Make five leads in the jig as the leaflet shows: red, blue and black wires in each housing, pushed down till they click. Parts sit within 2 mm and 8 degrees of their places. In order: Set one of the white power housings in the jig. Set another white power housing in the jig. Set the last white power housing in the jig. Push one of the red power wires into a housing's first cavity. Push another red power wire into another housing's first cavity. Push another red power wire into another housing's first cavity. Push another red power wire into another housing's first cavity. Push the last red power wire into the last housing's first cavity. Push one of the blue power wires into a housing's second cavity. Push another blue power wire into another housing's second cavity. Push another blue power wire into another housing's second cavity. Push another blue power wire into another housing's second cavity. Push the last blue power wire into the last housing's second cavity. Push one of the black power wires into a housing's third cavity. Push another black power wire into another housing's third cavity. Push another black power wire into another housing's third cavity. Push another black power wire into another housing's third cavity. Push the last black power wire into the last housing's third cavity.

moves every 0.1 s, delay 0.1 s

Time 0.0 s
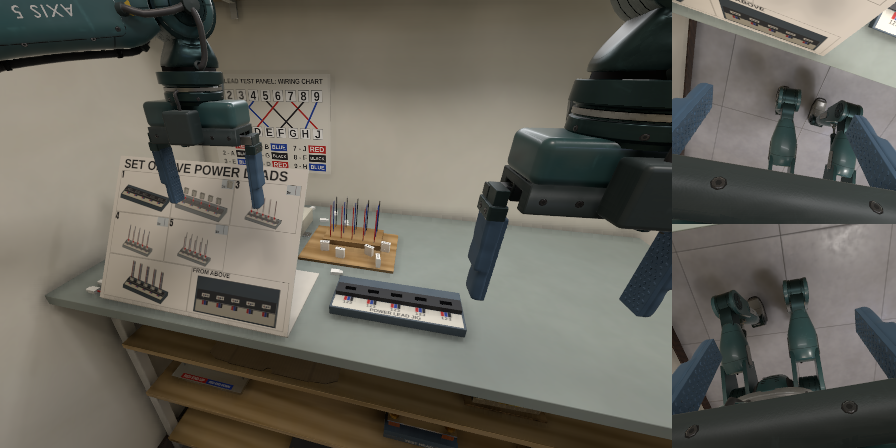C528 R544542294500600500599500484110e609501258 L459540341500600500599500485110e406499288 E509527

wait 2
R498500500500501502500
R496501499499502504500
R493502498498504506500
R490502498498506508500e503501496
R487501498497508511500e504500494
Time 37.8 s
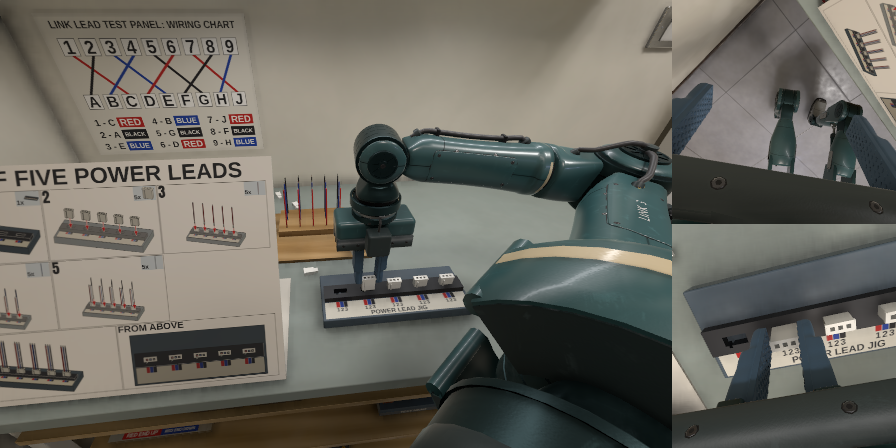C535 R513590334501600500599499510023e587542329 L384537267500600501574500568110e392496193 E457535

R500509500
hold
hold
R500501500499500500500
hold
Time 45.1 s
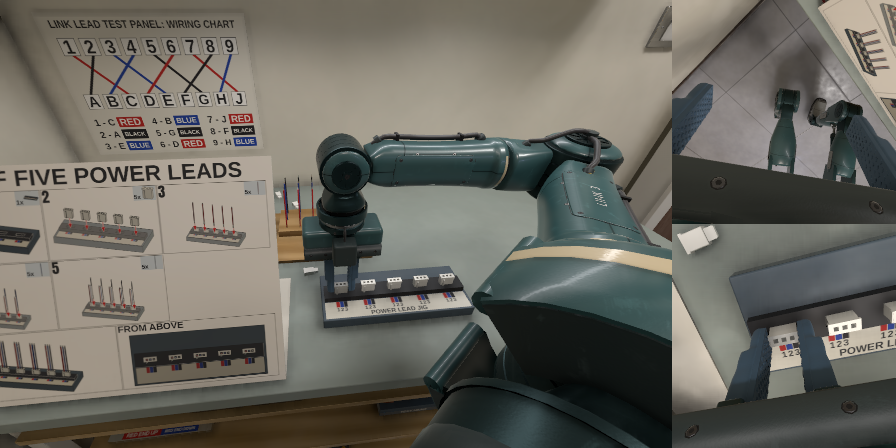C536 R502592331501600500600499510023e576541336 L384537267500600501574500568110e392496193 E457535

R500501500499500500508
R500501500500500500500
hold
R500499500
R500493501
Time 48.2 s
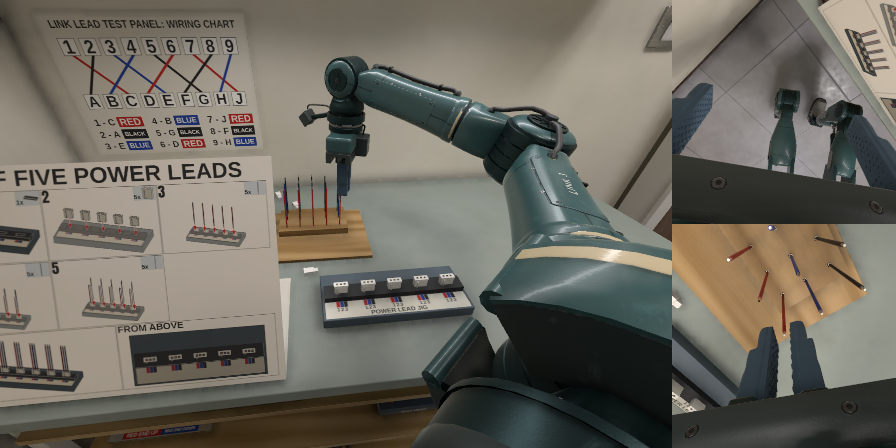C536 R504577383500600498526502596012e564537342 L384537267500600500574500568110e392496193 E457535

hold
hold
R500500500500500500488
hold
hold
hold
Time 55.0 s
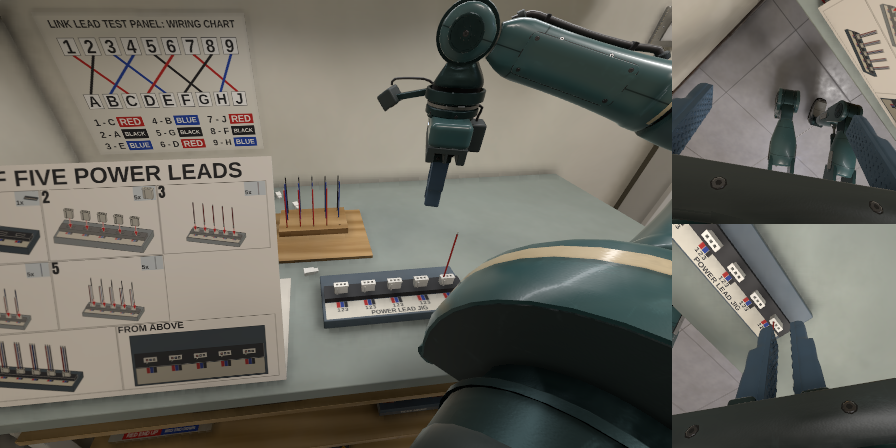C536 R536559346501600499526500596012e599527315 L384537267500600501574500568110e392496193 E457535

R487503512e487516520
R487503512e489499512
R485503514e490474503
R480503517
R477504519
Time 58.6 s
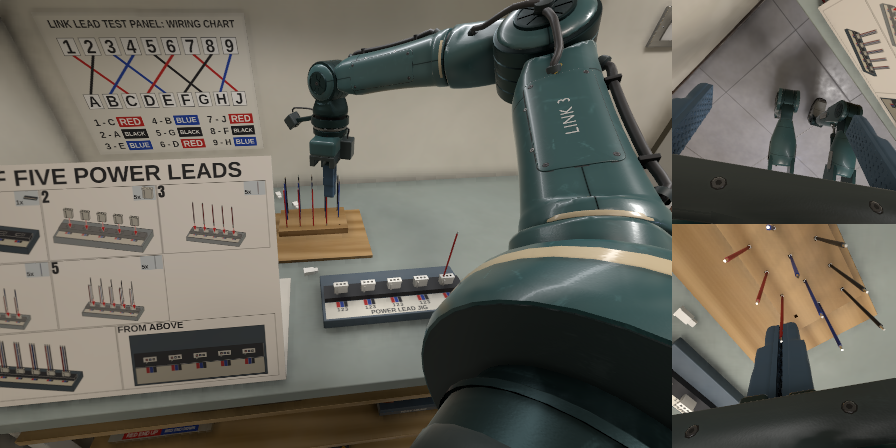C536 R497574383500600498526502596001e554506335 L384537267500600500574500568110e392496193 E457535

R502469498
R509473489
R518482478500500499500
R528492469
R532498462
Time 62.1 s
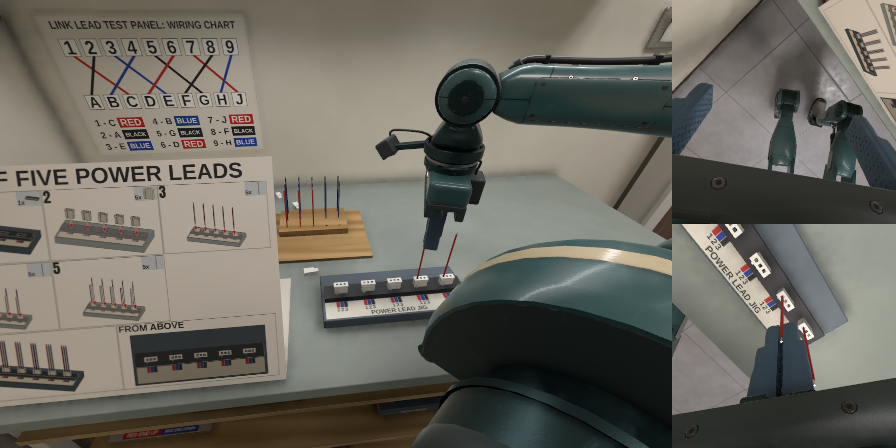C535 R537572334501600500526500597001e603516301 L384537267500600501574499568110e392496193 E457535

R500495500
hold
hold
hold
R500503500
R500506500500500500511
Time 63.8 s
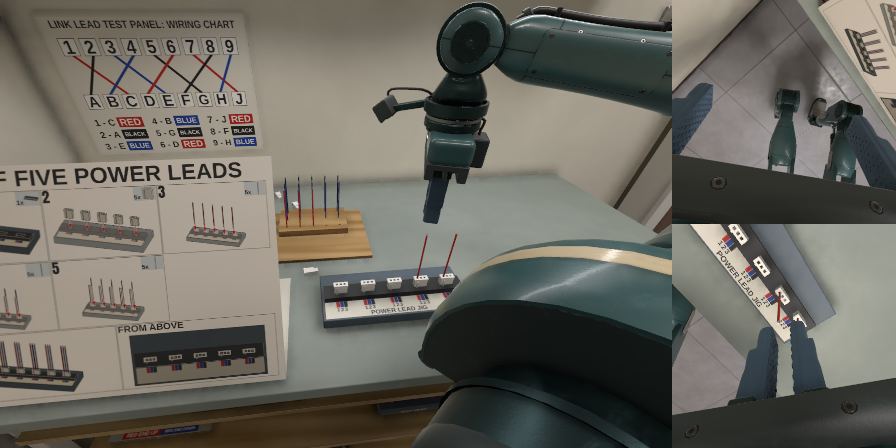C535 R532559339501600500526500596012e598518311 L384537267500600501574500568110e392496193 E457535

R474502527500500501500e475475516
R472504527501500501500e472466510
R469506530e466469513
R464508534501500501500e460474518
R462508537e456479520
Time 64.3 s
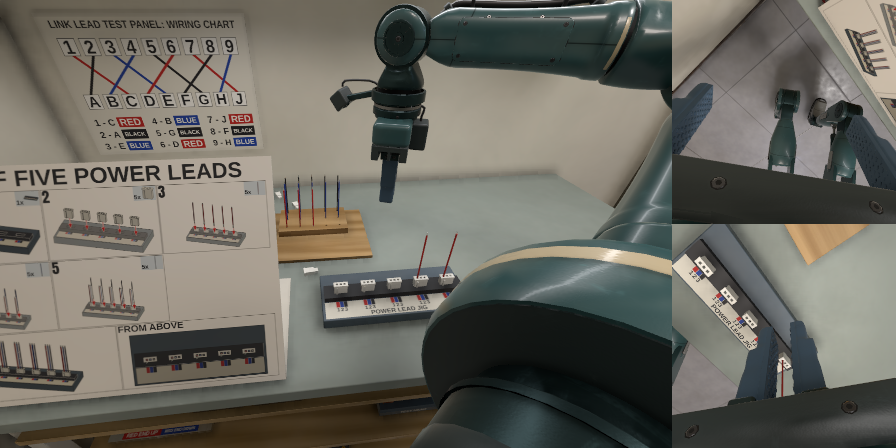C536 R517561354501600499527500596012e581503320 L384537267500600501574500568110e392496193 E457535

R461508538e453485520
R461508538e452491519
R462508537501499502500e453496518
R466509533
R472510528502500501500
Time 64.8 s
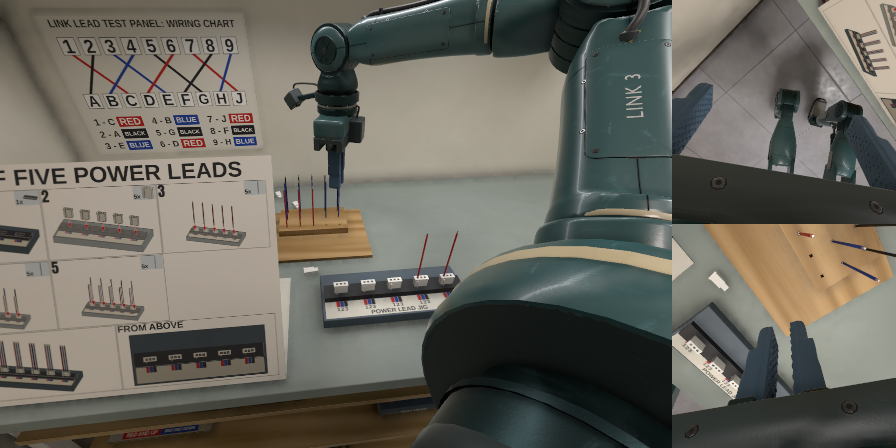C536 R495566375500600500526501597012e555499331 L384537267500600501574500568110e392496193 E457535

R481510519e478508511
R490509510
R497506505
R499502502
hold
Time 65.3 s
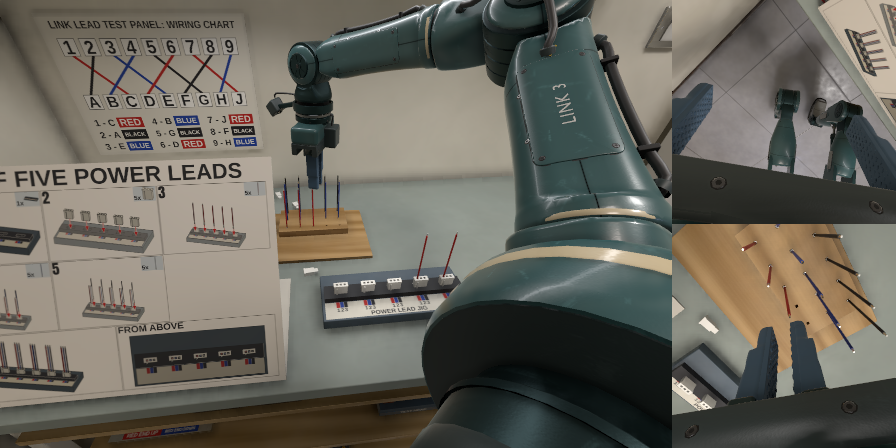C536 R490570381499600501526499596012e548502334 L384537267500600500574500568110e392496193 E457535

hold
hold
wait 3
R500502502498500500500
R500505504497500499500
R500511504497500499500
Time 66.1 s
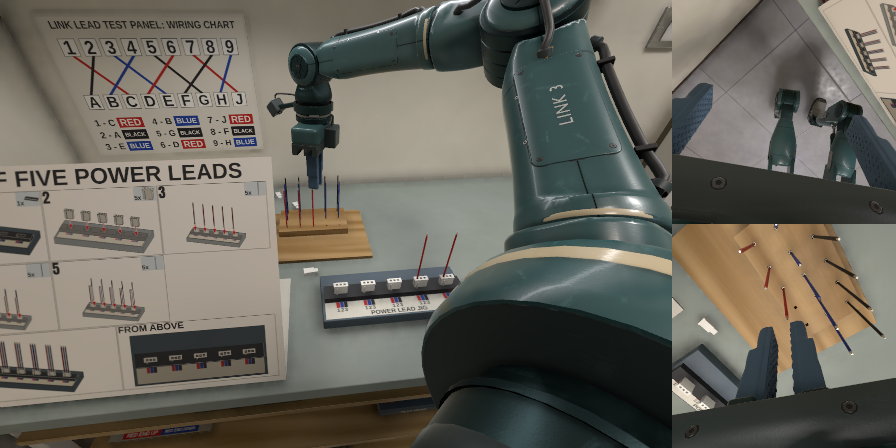C536 R490571382500600499526501596012e547503335 L384537267500600501574500568110e392496193 E457535

R500514501499500500500
R500515500
R500513500
R500508500
hold
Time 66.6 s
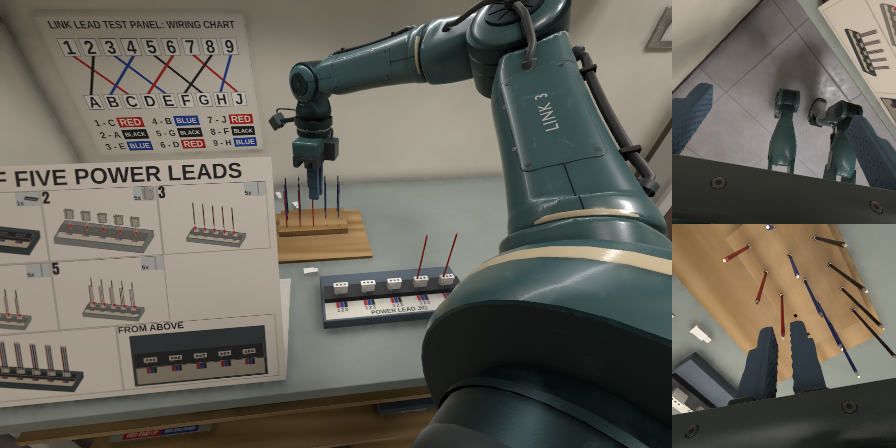C536 R490578382500600498526502596012e547506336 L384537267500600500574500568110e392496193 E457535

hold
R500499500500500500488
hold
hold
hold
R500499500
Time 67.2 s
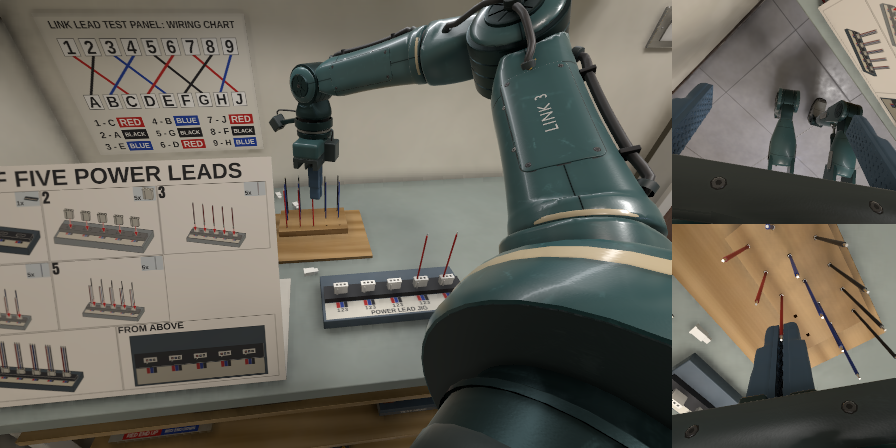C536 R490578382500600498526502596001e547506336 L384537267500600501574500568110e392496193 E457535

R500491500
R500482500
R502475497
R507474491
R517481478
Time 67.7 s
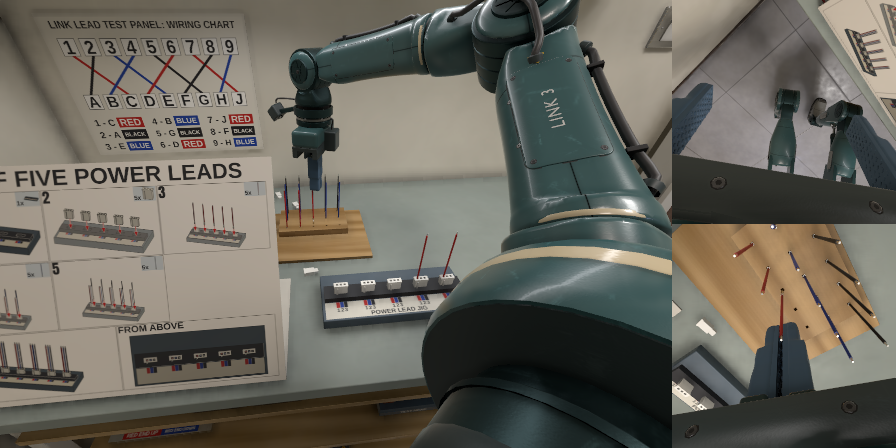C536 R491568380500600498526502596001e549502334 L384537267500600500574500568110e392496193 E457535

R527489465
R532494457
R533497455500500499500e548502480
R533499455
R533499455500500499500
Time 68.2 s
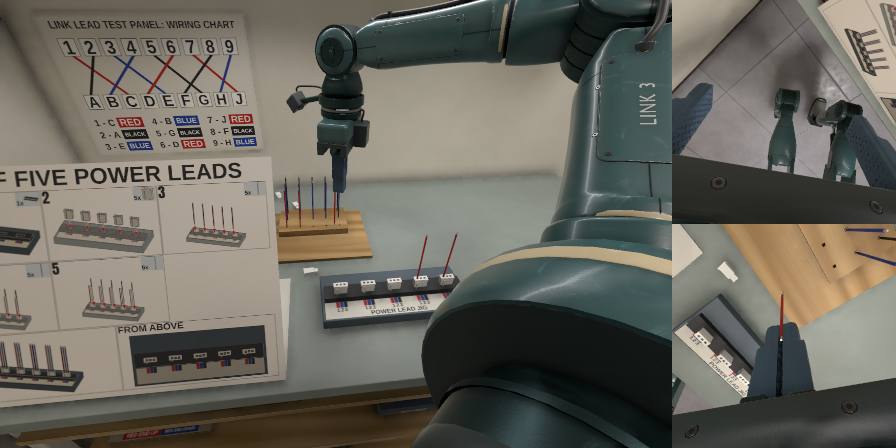C536 R505564361500600499526501596001e574502324 L384537267500600500574499568110e392496193 E457535

R534499455
R533499456500500499500
R529501460e535534486
R524503467500500499500e526524485
R516505478e516509486
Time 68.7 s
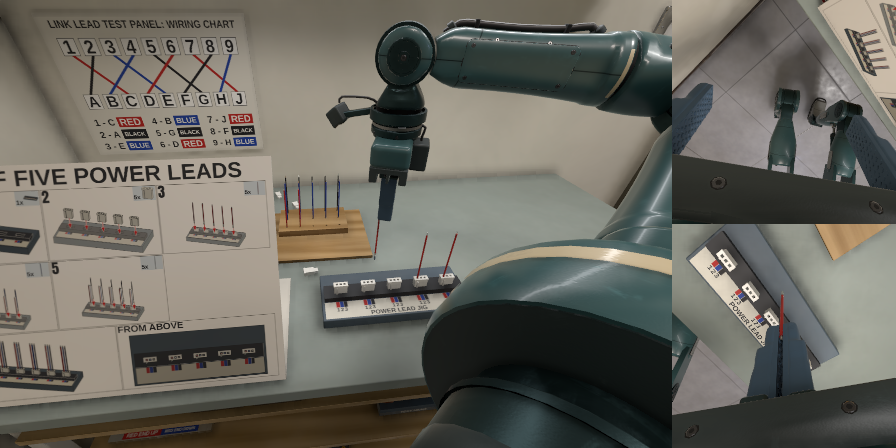C536 R522564338500600500526500597001e594518316 L384537267500600500574499568110e392496193 E457535

R510506487e509500489
Re504497494
R502502498
R500501500
hold
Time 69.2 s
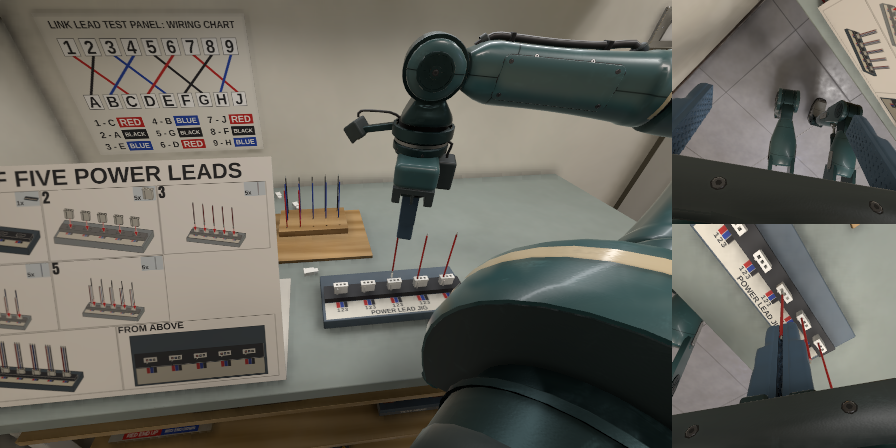C536 R525566333501600500526500597001e597518313 L384537267500600501574500568110e392496193 E457535

hold
R500501500
R500503500500500499500
R499506500
R499508500
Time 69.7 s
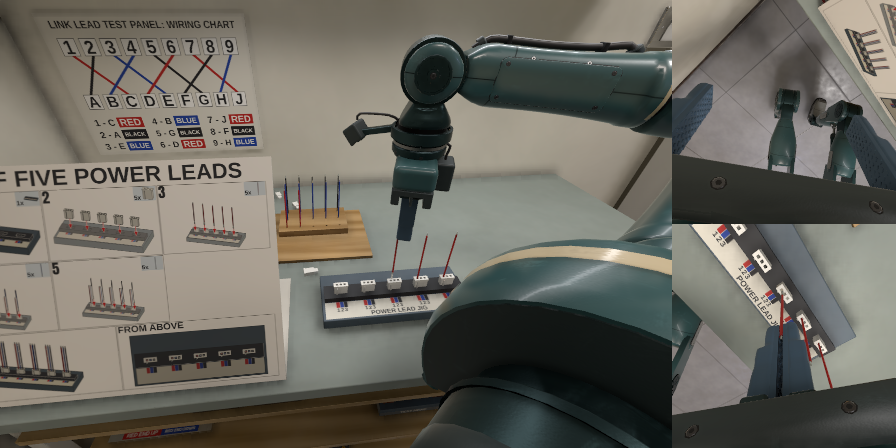C536 R525567333502600500526500597001e596518313 L384537267500600500574500568110e392496193 E457535

R500510501
R500511500
R500512500
R500512501
R500510501
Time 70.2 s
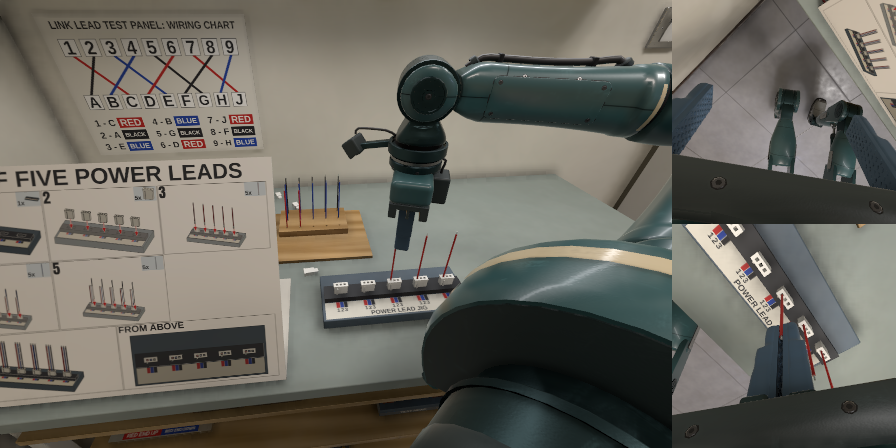C535 R525572333502600500526500597001e597519314 L384537267500600501574499568110e392496193 E457535

R501505500
R501500500
R501496500
R500495500
hold
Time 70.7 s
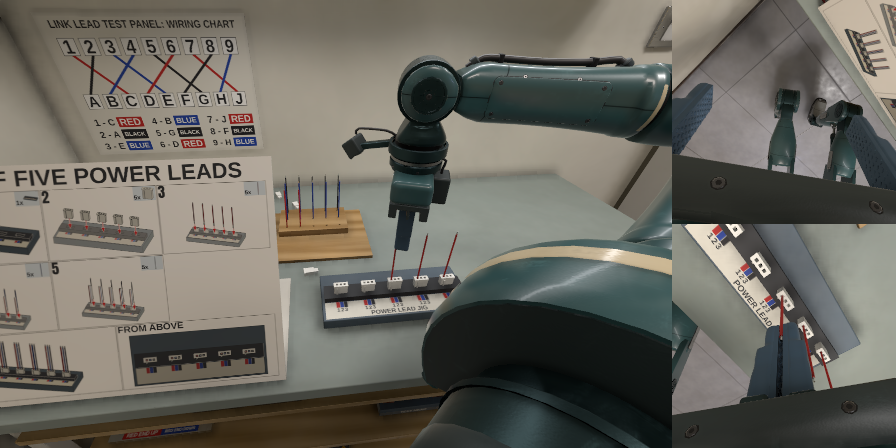C536 R525570333502600500526500597001e597519314 L384537267500600500574500568110e392496193 E457535

hold
hold
R500502500
R500505500500500500511
hold
hold
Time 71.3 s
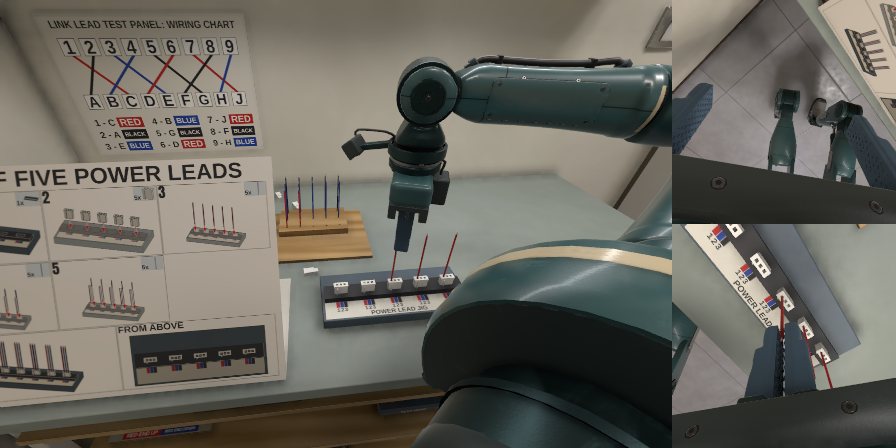C536 R525572333502600500526500597012e597519314 L384537267500600500574500568110e392496193 E457535

hold
R501499500
R501493500
R500484501
R498474502
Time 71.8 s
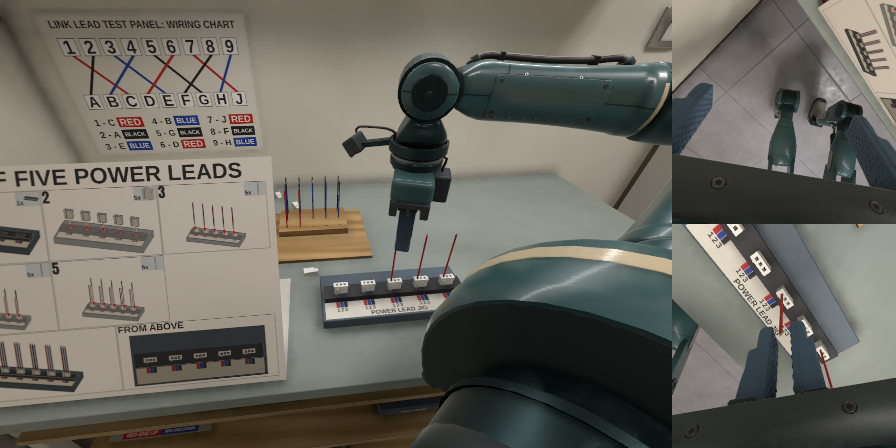C536 R525568333502600500526500597012e597519314 L384537267500600500574500568110e392496193 E457535

R495469505e492483500
R486476515e483470502
R475488526e473466508
R468499534500500501500e465469514
R466506537
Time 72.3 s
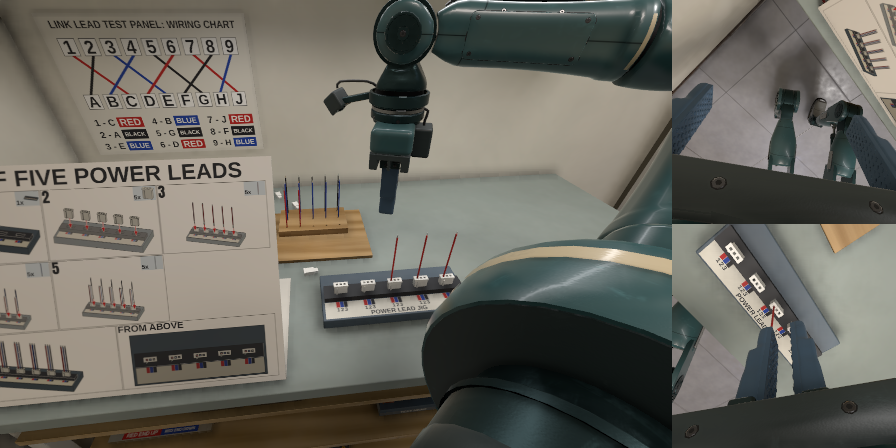C536 R516558344502600499526500596012e585504317 L384537267500600500574500568110e392496193 E457535

R465508539
R465509539501500502500
R465509539
R465509539
R465509539
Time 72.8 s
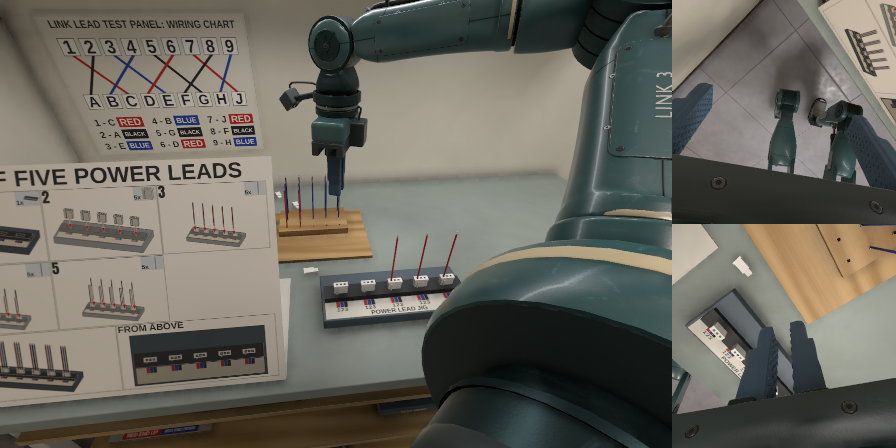C536 R497563364500600500526500597012e561497327 L384537267500600501574500568110e392496193 E457535

R467509537501500501500e460509518
R472509532e469517518
R479510526501501501500e476516514
R488510517
R494509508501500501500
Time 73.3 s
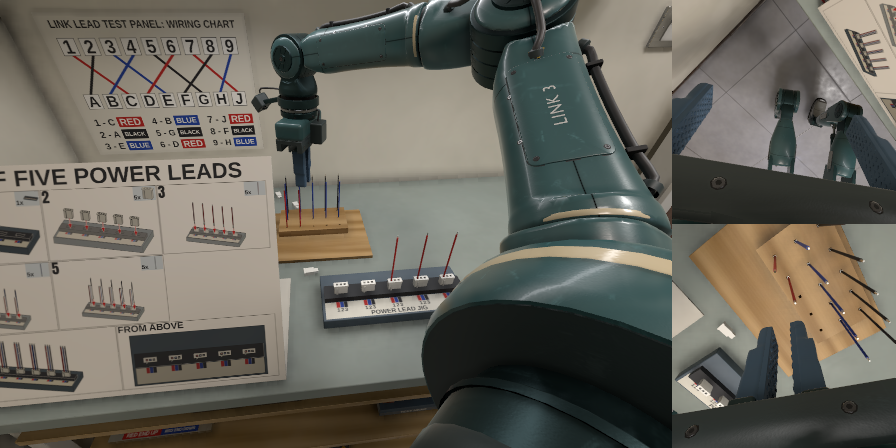C536 R483569379500600500526500596012e544504335 L384537267500600500574500568110e392496193 E457535

R498505503
hold
hold
hold
R501502503499500500500
R501505505497500500500
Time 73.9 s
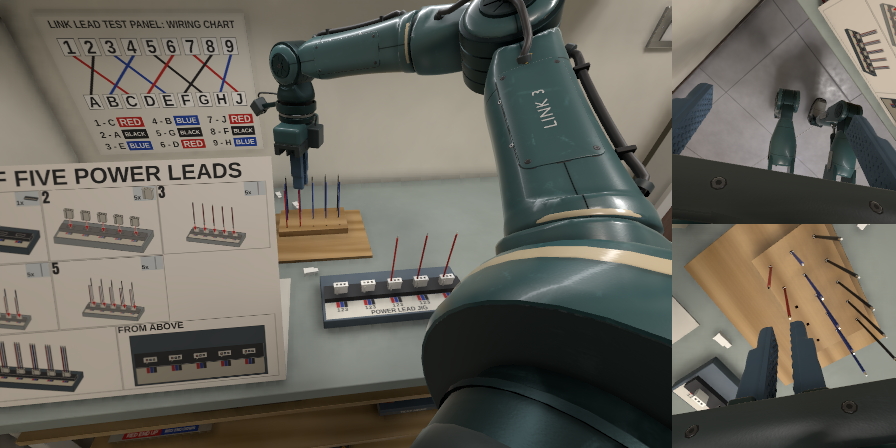C536 R483570380499600501526500597012e543505336 L384537267500600501574500568110e392496193 E457535

R500511503
R499515501
R500515500
R500513500
R500507500
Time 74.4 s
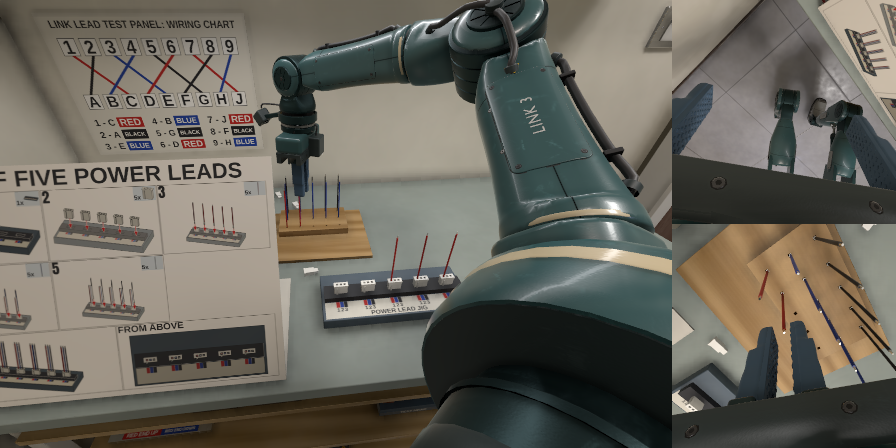C536 R483576381499600498526502597012e542507338 L384537267500600500574500568110e392496193 E457535

hold
hold
R500500500500500500488
hold
hold
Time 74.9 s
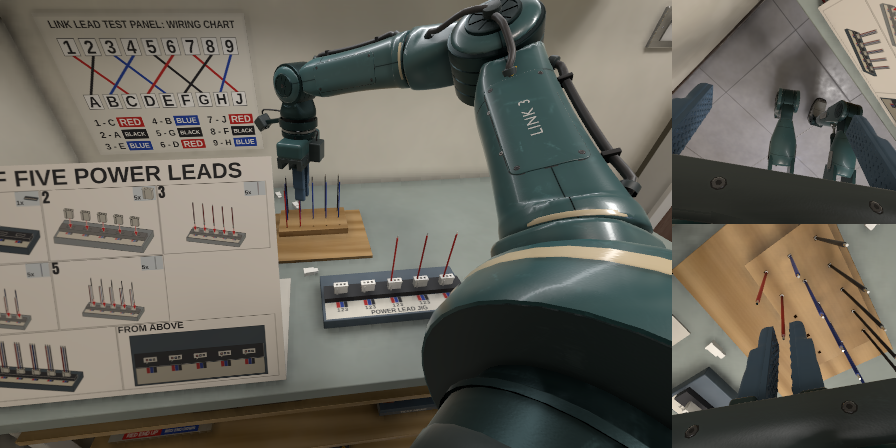C536 R483578381499600498526502597003e542508338 L384537267500600500574500568110e392496193 E457535

hold
R500499500
R500492500
R501483500
R502475497
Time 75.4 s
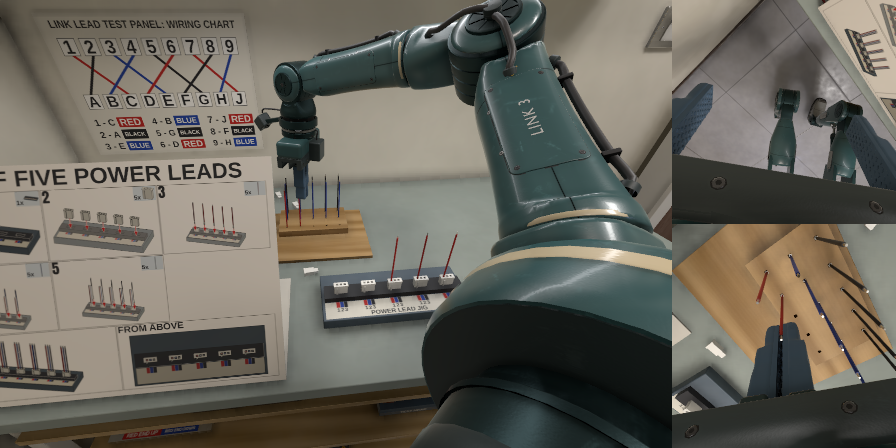C536 R483575381499600498526502597001e543507337 L384537267500600500574500568110e392496193 E457535

R505474492
R514480478500500499500
R523488465
R528493457
R529497455
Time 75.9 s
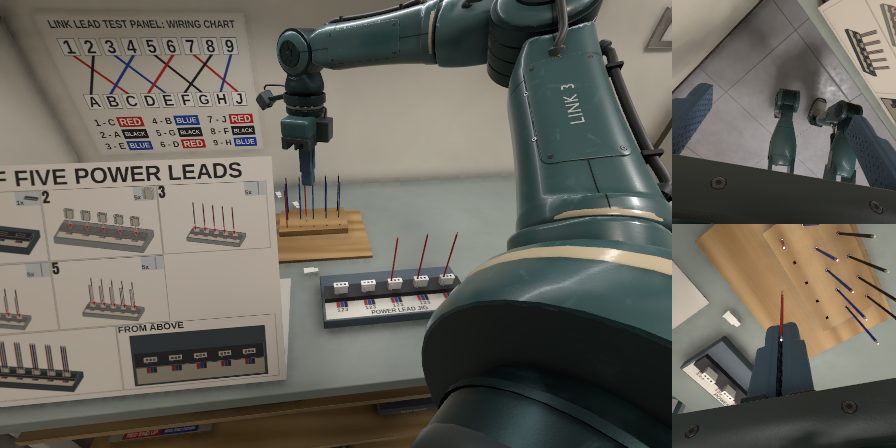C536 R490565370499600499526502597001e557502332 L384537267500600500574500568110e392496193 E457535

R530499454500500499500
R530499453
R530499453500500499500
R529500455
R525501461
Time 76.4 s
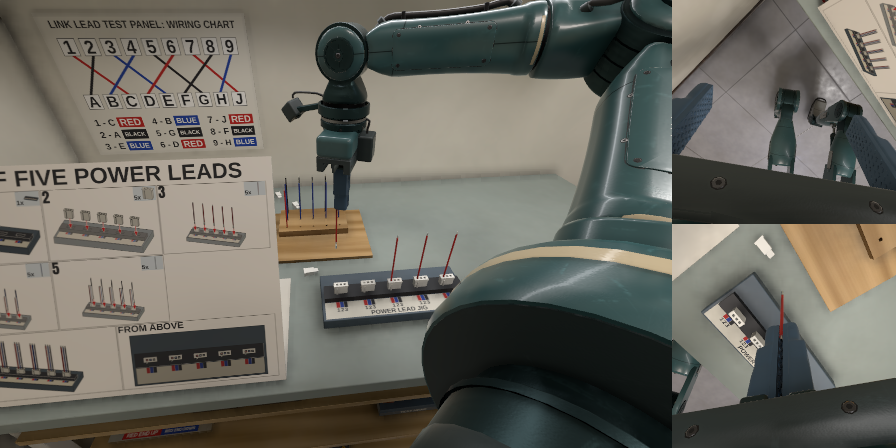C536 R507564343500600500526500597001e580508324 L384537267500600500574499568110e392496193 E457535

R521503468500500499500
R514505478
R508506487
R503504494
hold
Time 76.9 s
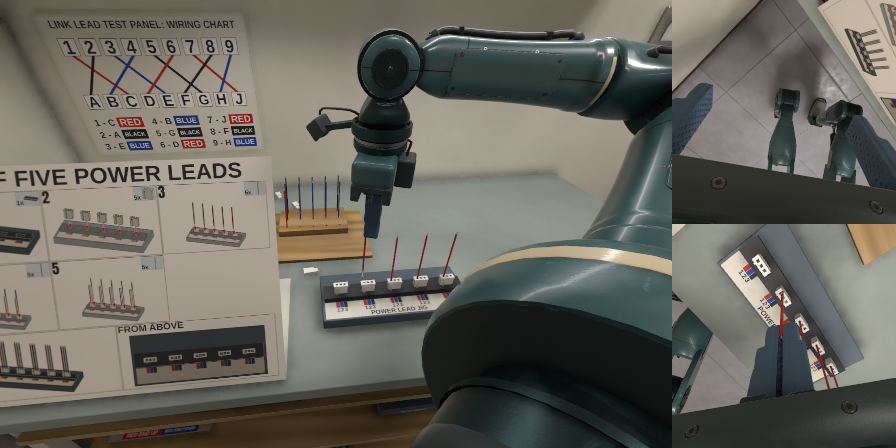C536 R513566332501600500526500597001e588516322 L384537267500600500574500568110e392496193 E457535

hold
hold
R501502500
R501504500
R501506501
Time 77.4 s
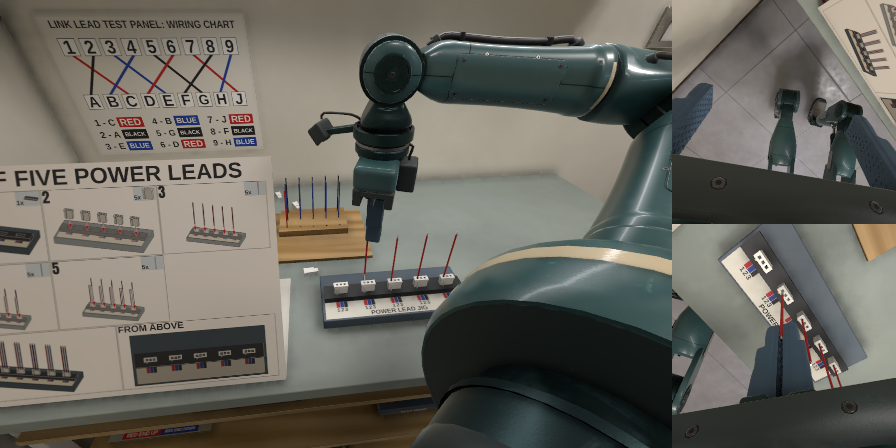C536 R514567332501600500526500597001e588517322 L384537267500600500574500568110e392496193 E457535

R500508501
R500510500
R500512499
R500513500
R500513500499500499500
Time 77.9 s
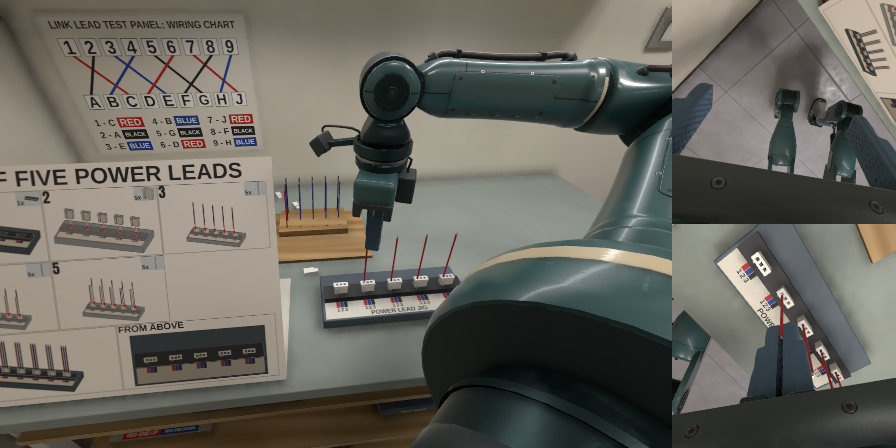C535 R514571332501600500526500597001e588519323 L384537267500600501574499568110e392496193 E457535

hold
R501506500
R501501500
R501497500
R501496500
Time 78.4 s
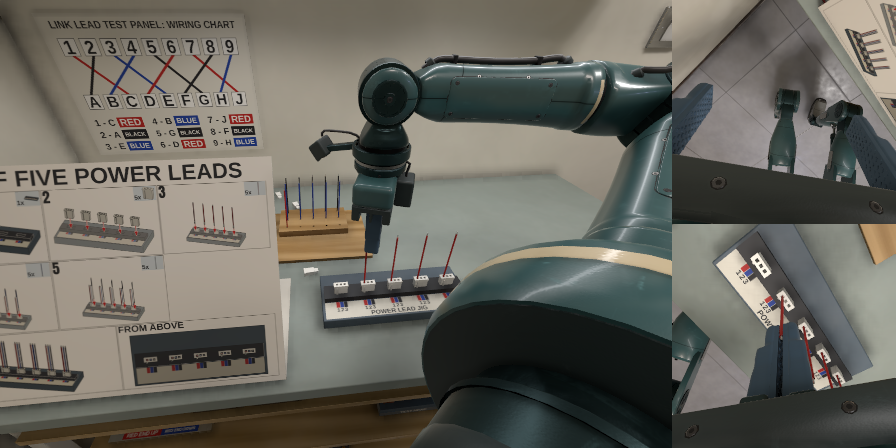C536 R514571332501600499526501597001e588519323 L384537267500600500574500568110e392496193 E457535

hold
hold
hold
R501502500
R501505500500500499511
hold
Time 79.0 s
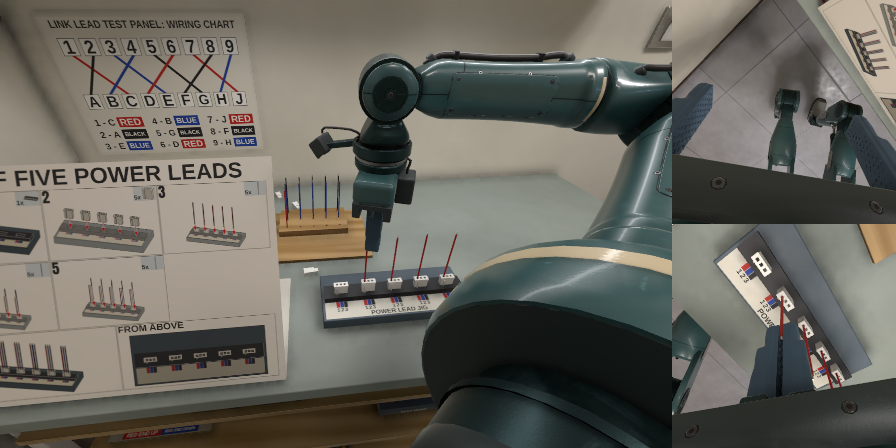C536 R514571332501600499526501597001e588519323 L384537267500600501574500568110e392496193 E457535

hold
hold
R499499500
R499493500
R500484500
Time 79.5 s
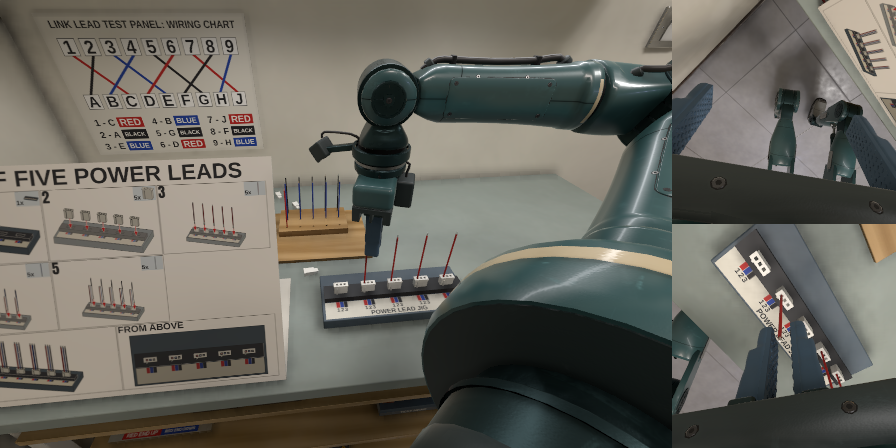C536 R514571332502600499526501597012e587518323 L384537267500600500574500568110e392496193 E457535

R499474502
R496470505
R487476514501500501500
R479487525
R472498534
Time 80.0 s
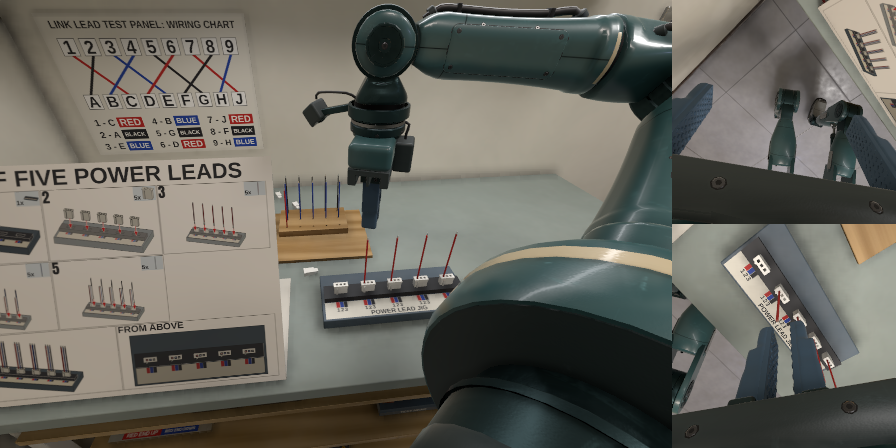C535 R510559337501600500526500597012e582506322 L384537267500600501574500568110e392496193 E457535

R469505538501500501500
R468508539
R468509539501500502500
R467509539
R468509539
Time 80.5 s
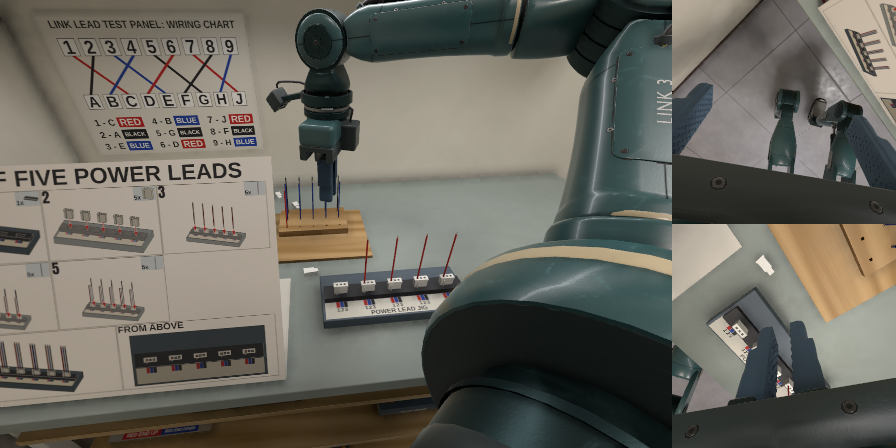C536 R493562357500600500526500597012e560499329 L384537267500600501574500568110e392496193 E457535

R468509539501501502500
R470509537e463511515
R475510532502500501500e469515514
R480511526e475515511
R488510516501500501500e485510506
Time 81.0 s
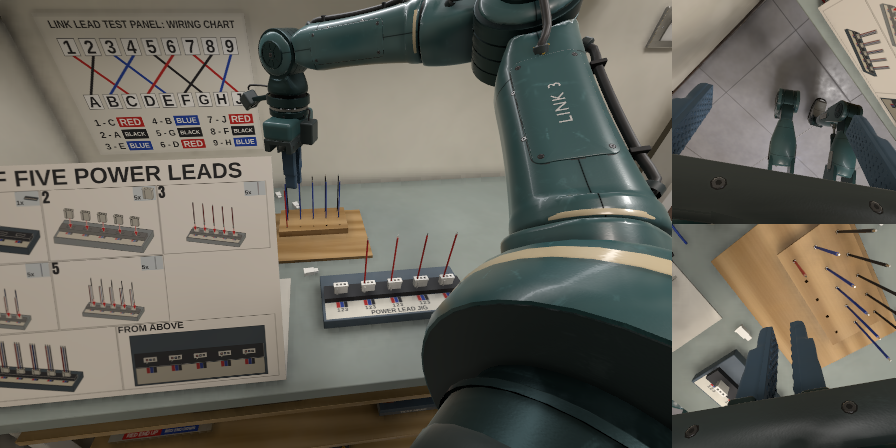C536 R478567376498600502526499597012e541504336 L384537267500600500574500568110e392496193 E457535

R495509507
R499505503
hold
R500500500
hold
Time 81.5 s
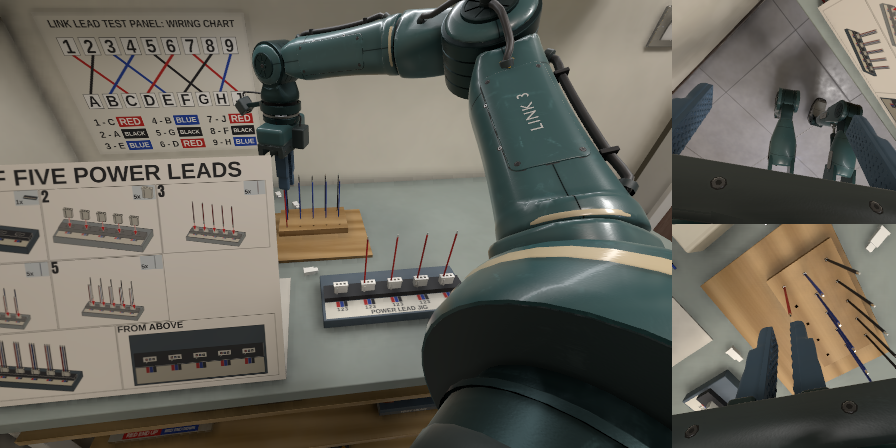C536 R476570379498600502526499596012e539505337 L384537267500600501574500568110e392496193 E457535

R500501501
R500503504498500499500
R499505506496500498500
R498511504
R499515501
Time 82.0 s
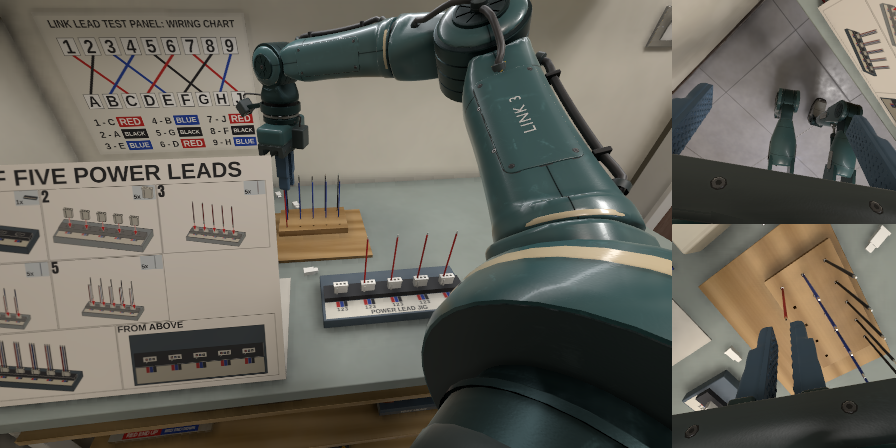C536 R475571381499600499526501596012e536508338 L384537267500600500574500568110e392496193 E457535

R500515500499500500500
R500512500
R500507500
hold
R500500500
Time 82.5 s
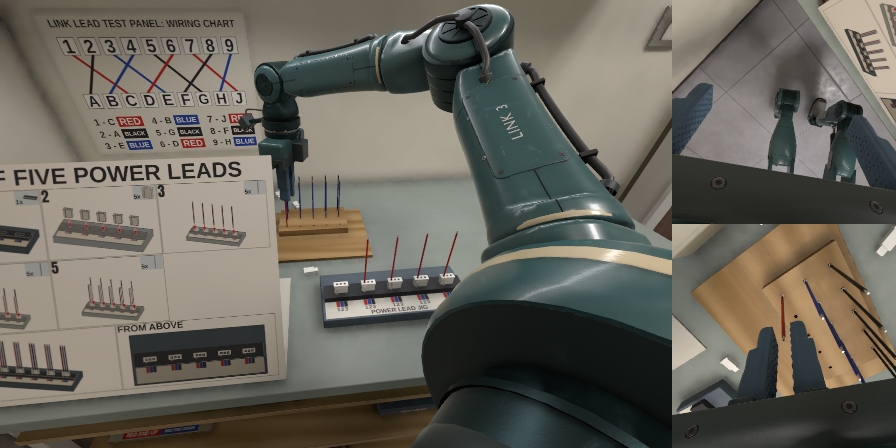C536 R475577381499600498526502596012e536510339 L384537267500600501574500568110e392496193 E457535

R500500500500500500488
hold
hold
hold
R500499500
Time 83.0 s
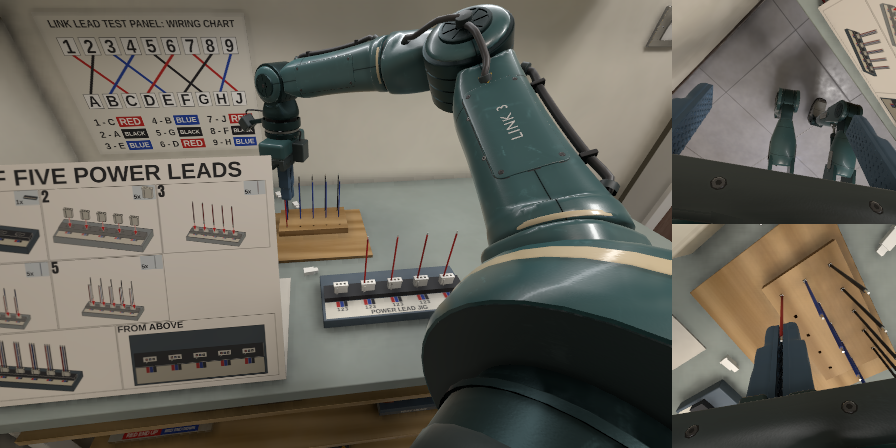C536 R475578381499600498526502596001e536510339 L384537267500600501574500568110e392496193 E457535

R500493500
R500484500
R500474500
R501469499
R505473492
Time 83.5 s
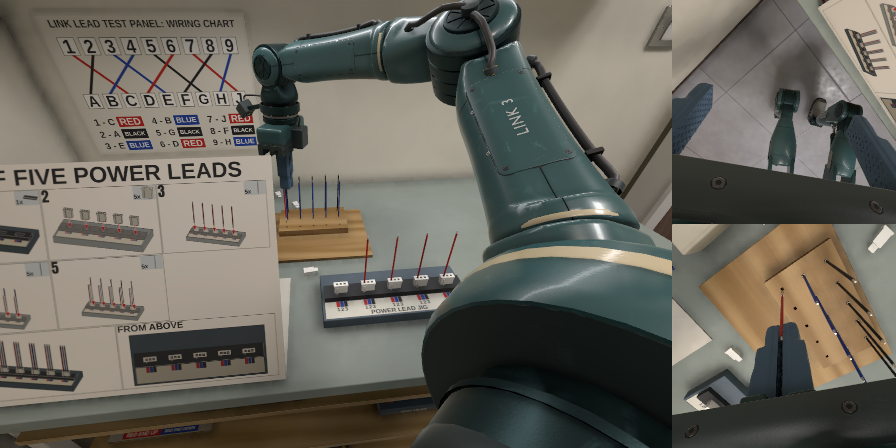C536 R475567381499600498526502596001e536506337 L384537267500600500574500568110e392496193 E457535

R511481482
R519490470501500499500
R525496462
R527500458
R527502457
